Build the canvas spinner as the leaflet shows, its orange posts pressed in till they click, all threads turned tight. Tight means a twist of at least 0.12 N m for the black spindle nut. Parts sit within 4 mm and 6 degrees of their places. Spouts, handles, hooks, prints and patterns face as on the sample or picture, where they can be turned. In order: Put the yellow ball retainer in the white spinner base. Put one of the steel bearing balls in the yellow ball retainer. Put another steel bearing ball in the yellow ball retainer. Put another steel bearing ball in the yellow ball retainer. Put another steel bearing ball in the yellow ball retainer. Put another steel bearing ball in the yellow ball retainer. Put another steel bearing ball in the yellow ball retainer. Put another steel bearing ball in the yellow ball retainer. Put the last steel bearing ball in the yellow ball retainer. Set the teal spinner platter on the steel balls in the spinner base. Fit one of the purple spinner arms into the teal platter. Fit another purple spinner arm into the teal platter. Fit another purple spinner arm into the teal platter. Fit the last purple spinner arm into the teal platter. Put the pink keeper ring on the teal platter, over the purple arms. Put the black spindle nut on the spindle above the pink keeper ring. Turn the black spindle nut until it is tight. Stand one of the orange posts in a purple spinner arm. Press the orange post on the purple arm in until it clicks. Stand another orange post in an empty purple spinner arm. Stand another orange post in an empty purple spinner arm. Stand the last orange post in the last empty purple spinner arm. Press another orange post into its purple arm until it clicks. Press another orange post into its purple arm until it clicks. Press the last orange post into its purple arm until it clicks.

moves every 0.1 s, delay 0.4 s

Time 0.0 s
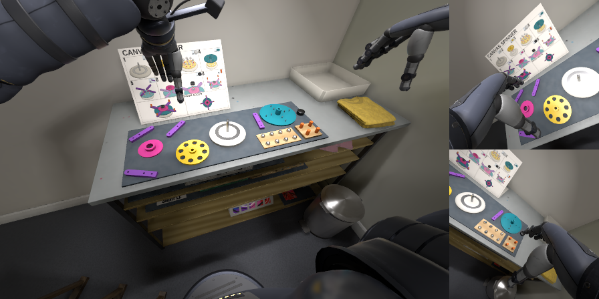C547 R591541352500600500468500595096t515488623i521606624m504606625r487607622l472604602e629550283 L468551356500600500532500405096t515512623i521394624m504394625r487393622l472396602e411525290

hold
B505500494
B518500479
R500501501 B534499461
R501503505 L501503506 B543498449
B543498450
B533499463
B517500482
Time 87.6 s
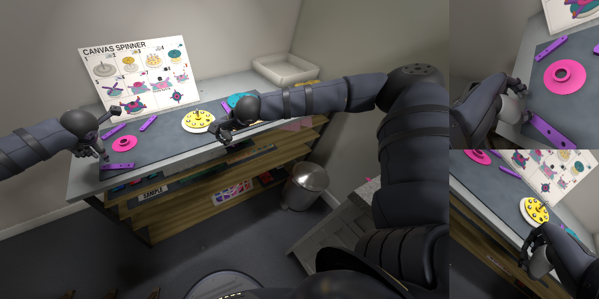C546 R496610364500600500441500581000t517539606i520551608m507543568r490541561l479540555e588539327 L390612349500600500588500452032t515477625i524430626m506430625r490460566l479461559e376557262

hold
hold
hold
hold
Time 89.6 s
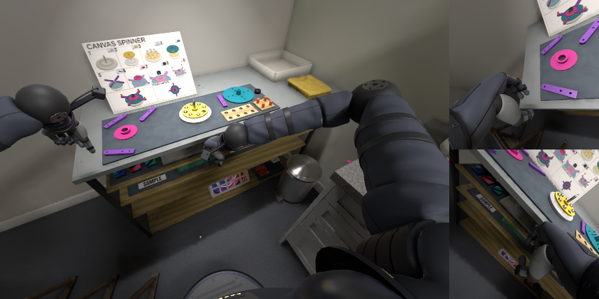C547 R488631356500600500435500576014t517526607i517568608m506543574r490540566l479539559e578551333 L394590341500600501579501439032t515477625i524430626m506430625r490460566l479461559e371548256

R478544488501496501500e473531498 L515459467500509500500
R478544489501495500500e473533495 L515460469500509500500
R478544490500495500500e474534492 L514463471499509499500
R478544490500495500500e472533490 L511472478499507499500
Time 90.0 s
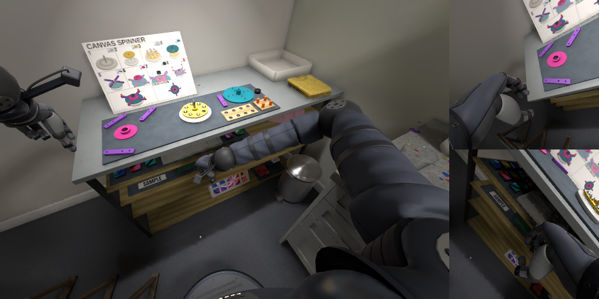C547 R479650350501600500430501571015t517526606i518568608m506543575r490540566l478539559e567564335 L400572327500600500569501428032t515477625i524430626m506430625r490460566l479461559e367541247

R477544491501495500500e471531488 L507482486499505500500
R478542491501496501500e472530486 L503491493
R481538491500496501500
R486529494500497500500
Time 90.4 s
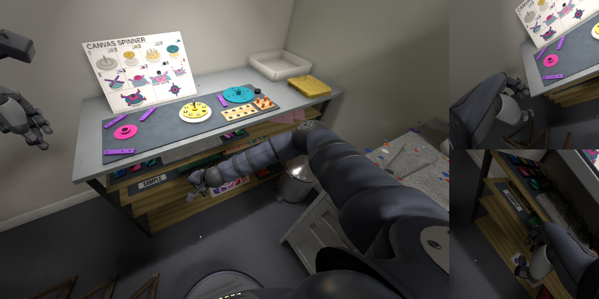C547 R469669345500600500425501566015t517526606i518568608m506543575r490540566l478539559e556578333 L407555313500600501559501419032t515477625i524430626m506430625r490460566l479461559e366535240

R491519496
R495508498
hold
hold
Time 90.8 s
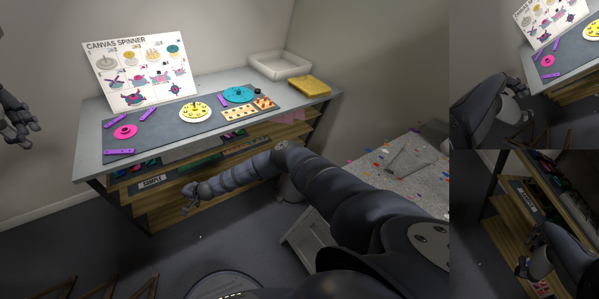C547 R460688341500600500421500561015t517526606i518568608m506543575r490540566l478539559e543590328 L409550309500600500555500416032t515477625i524430626m506430625r490460566l479461559e367533239

R501500500500499500500
hold
hold
R500500500
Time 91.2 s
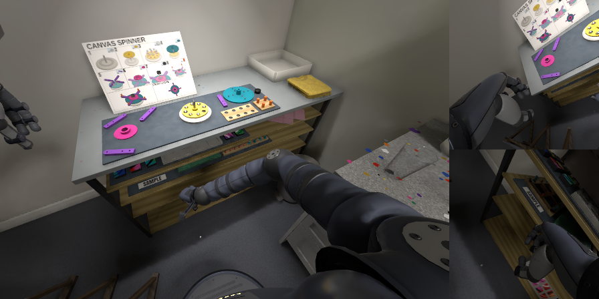C547 R457693340500600500420500560015t517526606i518568608m506543575r490540566l478539559e540594325 L409550309500600500555500417032t515477625i524430626m506430625r490460566l479461559e367533239

R500502500 L500502500
R500507500e500507500 L500507500e500507500
R500512500e500512500 L500512500e500513500
R500516499e501517501 L500516500e500517500
R500519500e500520500 L500519500e500520500
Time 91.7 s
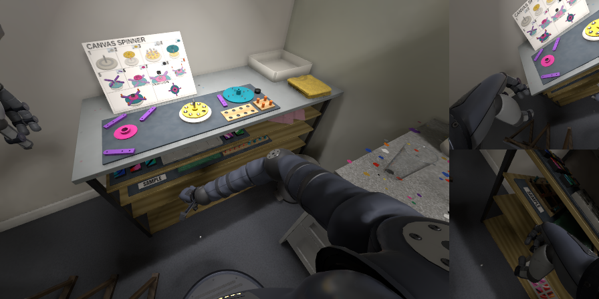C547 R457693340500600500419500559015t517526606i518568608m506543575r490540566l478539559e540594325 L409550309500600500555500417032t515477625i524430626m506430625r490460566l479461559e367533239

R500524500e499523498 L500523500e499522499
R500524500e498523497 L500524500e499522499
R500522499e499521498 L500522500e499521499
R500518500e500519500 L501519500e500519499
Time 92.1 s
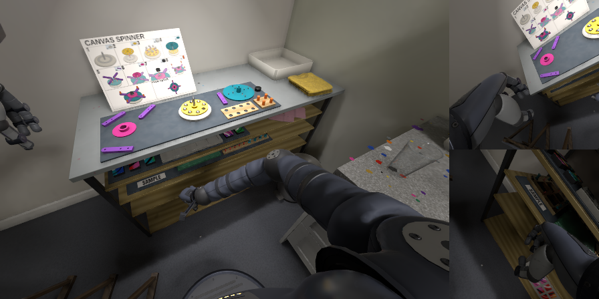C547 R457693340500600500419500559015t517526606i518568608m506543575r490540566l478539559e540595325 L409551309500600500555500417032t515477625i524430626m506430625r490460566l479461559e367534239

R500518500e500519501 L501519500e500519500
R500519501e500520500 L500520500e500520500
R500520500e500520500 L500519500e500520500
R500520500e500520500 L500520500e500520500
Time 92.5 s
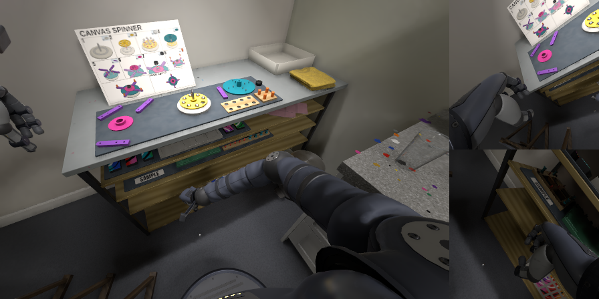C547 R457695340500600500420500559015t517526606i518568608m506543575r490540566l478539559e539596324 L409552310500600500555500417032t515477625i524430626m506430625r490460566l479461559e366535238

R500519500e500520500 L500519500e500520500
R500519500e500519500 L500519500e500520499
R500520500e500520500 L500520500e500520499
R500520500e500520500 L500520499e500520500
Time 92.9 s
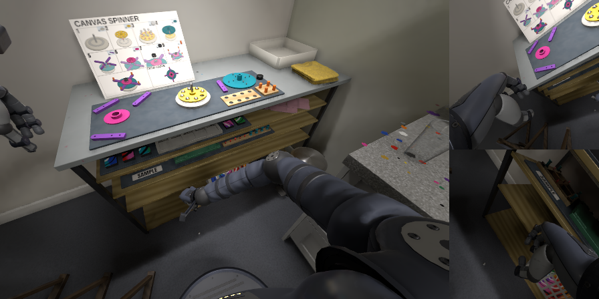C547 R457695340500600500420500559015t517526606i518568608m506543575r490540566l478539559e539596324 L409552310500600500555500417032t515477625i524430626m506430625r490460566l479461559e366535238

R500519500e501519500 L500518499e500520500
R500519500e500520500 L501519500e500520500
R500521500e500521500 L501521500e500520500
R500521500e500521500 L500521500e500521500
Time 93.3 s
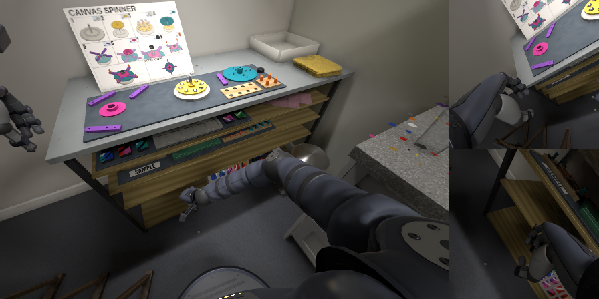C547 R457695340500600500419500559015t517526606i518568608m506543575r490540566l478539559e539595324 L409552310500600500555500416032t515477625i524430626m506430625r490460566l479461559e366534238

R500520500e500520500 L500520500e500521500
R500519500e501519501 L500519500e500520500
R501521500e501521500 L500521500e500521500
R501520500e501521500 L500521500e500521500
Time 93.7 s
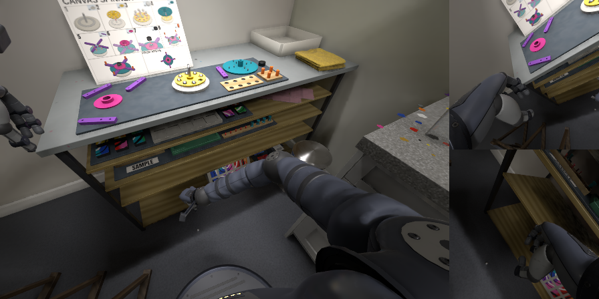C547 R457695340500600500420500559015t517526606i518568608m506543575r490540566l478539559e539595324 L409552309500600500555500417032t515477625i524430626m506430625r490460566l479461559e366533238

R500519500e500520500 L500519500e500520500
R499519500e499519500 L500519500e500520500
R500518500e500519501 L500518500e500519500
R500515500e502516503 L500515500e501518501
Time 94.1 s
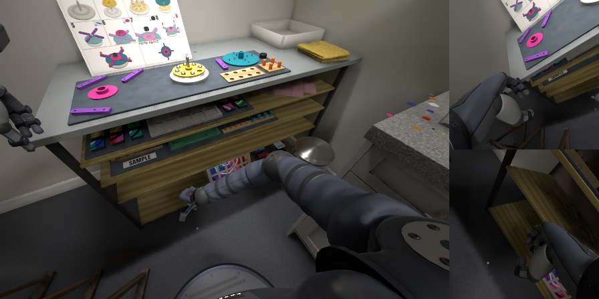C547 R457695340500600500419500559015t517526606i518568608m506543575r490540566l478539559e539596324 L409552309500600500555500417032t515477625i524430626m506430625r490460566l479461559e366535238

R500510500e502511503 L501509500e501513501
L501504500
hold
hold
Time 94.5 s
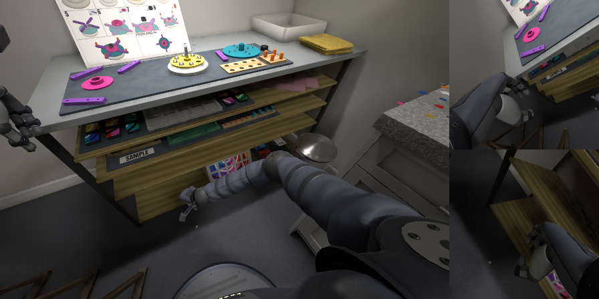C547 R457694340500600500419500559015t517526606i518568608m506543575r490540566l478539559e539595324 L409552309500600500555500417032t515477625i524430626m506430625r490460566l479461559e366533238

hold
hold
R500501500
R500502500 L500502500
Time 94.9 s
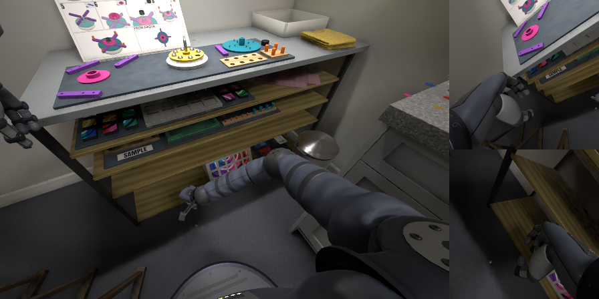C547 R457692340500600500420500559015t517526606i518568608m506543575r490540566l478539559e540594325 L409550310500600500555500417032t515477625i524430626m506430625r490460566l479461559e367533239

R500506500e500506500 L500505500e500506499
R500510500e501511500 L500510500e500511499
R500515499e501515500 L500515500e500516500
R500519500e500519500 L500519500e500519500
R500524500e500523499 L500523500e500523499
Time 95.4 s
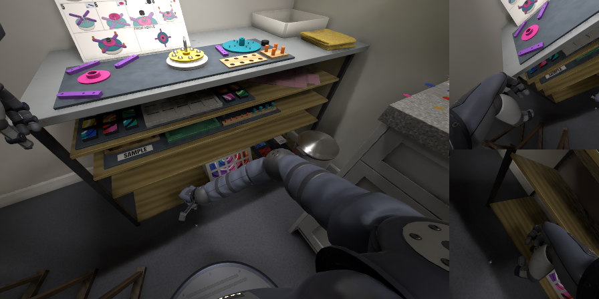C547 R457693340500600500420500559015t517526606i518568608m506543575r490540566l478539559e539595325 L409551310500600500555500417032t515477625i524430626m506430625r490460566l479461559e367533239

R500527500e499525498 L500526500e499525499
R500527499e499525497 L500527500e499525499
R500523500e500523499 L500524500e499522499
R500520501e501521500 L500521500e500521499
